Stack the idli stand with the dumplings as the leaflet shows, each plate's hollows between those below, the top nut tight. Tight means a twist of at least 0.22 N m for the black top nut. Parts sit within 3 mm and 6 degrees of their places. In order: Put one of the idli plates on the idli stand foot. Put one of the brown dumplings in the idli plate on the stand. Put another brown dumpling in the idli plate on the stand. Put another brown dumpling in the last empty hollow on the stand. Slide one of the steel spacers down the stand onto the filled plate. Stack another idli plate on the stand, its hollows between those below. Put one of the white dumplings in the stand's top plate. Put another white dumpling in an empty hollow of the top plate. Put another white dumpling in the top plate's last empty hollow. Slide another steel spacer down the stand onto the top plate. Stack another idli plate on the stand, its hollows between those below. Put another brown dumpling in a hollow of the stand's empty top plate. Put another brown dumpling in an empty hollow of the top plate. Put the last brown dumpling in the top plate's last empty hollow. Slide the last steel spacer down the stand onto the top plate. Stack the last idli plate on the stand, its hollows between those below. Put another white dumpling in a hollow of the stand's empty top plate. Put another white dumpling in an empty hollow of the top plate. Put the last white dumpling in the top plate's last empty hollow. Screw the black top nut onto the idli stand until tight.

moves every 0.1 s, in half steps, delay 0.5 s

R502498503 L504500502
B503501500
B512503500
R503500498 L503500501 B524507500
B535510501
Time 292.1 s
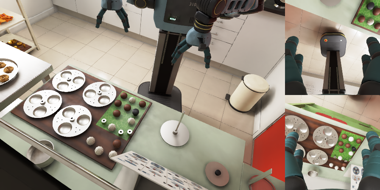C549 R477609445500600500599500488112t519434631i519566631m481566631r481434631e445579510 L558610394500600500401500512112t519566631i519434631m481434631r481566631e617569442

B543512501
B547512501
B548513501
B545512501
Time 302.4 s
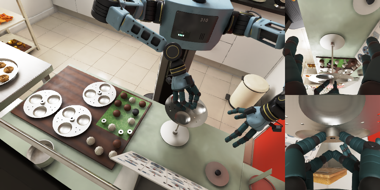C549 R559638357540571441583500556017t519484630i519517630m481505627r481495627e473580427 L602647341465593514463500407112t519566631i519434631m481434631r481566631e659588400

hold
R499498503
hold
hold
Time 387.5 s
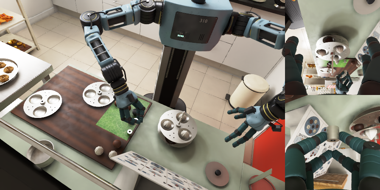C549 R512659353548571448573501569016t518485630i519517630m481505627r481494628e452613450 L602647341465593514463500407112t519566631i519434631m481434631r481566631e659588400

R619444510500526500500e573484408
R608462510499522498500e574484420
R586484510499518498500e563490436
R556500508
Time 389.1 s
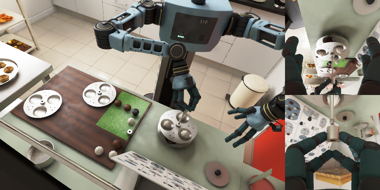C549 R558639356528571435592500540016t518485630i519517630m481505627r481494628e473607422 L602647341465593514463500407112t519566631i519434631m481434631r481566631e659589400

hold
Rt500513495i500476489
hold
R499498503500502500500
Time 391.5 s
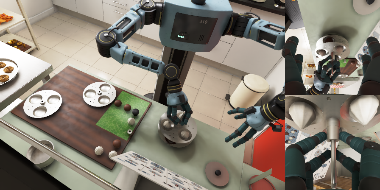C549 R557664356528571435592500539020t518483630i519519631m481507628r481492628e473619424 L602647341465593514463500407112t519566631i519434631m481434631r481566631e659589400

R485454532m500504501
R461452567500502500500t500499500r500498500
R431464594500504500500e427474570
R393484593500514500500e417480599
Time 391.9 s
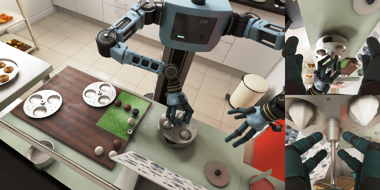C549 R557664356528571435592500539033t518476630i519525631m481519630r481481630e473619424 L602647341465593514463500407112t519566631i519434631m481434631r481566631e659589400

R366500573500524500500i500500499e417480618
R350510549502530499500
R343516535501532502500
R341516529501532502500
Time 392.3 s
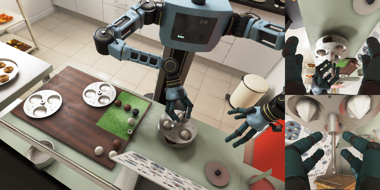C549 R553658363528571435592500539033t518475631i519525632m481525631r481476631e465616430 L602647341465592514463500407112t519566631i519434631m481434631r481566631e659589400

R340516527501532502500
R340514527501532502500
R340514527501534502500
R340516527501534502500
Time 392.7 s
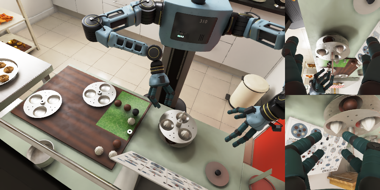C549 R533657375520570432596500528034t518475631i519524631m481525631r481475631e454613447 L602647341465593514463500407112t519566631i519434631m481434631r481566631e658588400

R343514528500532500500e505476590
R343514528500532500500
R343514528500532500500
R343514528501532502500
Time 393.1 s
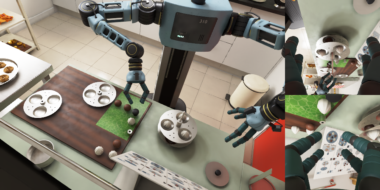C549 R504660379507570429600500509034t518475631i519525631m481525631r481475631e447608471 L602647341465593514463500407112t519566631i519434631m481434631r481566631e658588400

R342514526501532502500
R344514525499532503500
R342514526499534503500
R343514528500534500500
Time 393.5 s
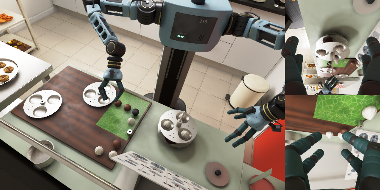C549 R472663384491571430599499487034t518475631i519525631m481525631r481475631e449602492 L602647341465593514463500407112t519566631i519434631m481434631r481566631e658589400

R343512528500534500500
R346512525501532502500
R352512524499530503500
R376510520499526503500
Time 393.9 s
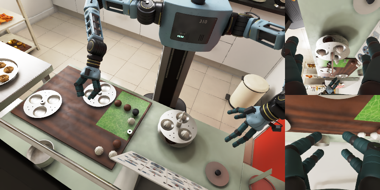C549 R443666388478571433595500468034t518475631i519525631m481525631r481475631e450600497 L602647341465593514463500407112t519566631i519434631m481434631r481566631e658589400

R405506515499520503500
R446502509501514502500
hold
R498498501
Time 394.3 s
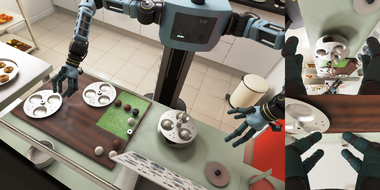C549 R418669392467571438588499452034t518475631i519525631m481525631r481475631e450600496 L602647341465593514463500407112t519566631i519434631m481434631r481566631e658589400

R503498501
hold
hold
hold
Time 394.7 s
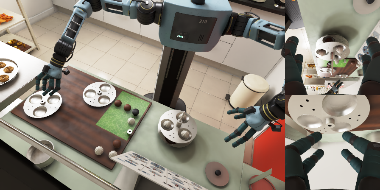C549 R399671395459571443581500441034t518475631i519525631m481525631r481475631e449601492 L602647341465593514463500407112t519566631i519434631m481434631r481566631e658589400

R506498501
hold
hold
R503498501
hold
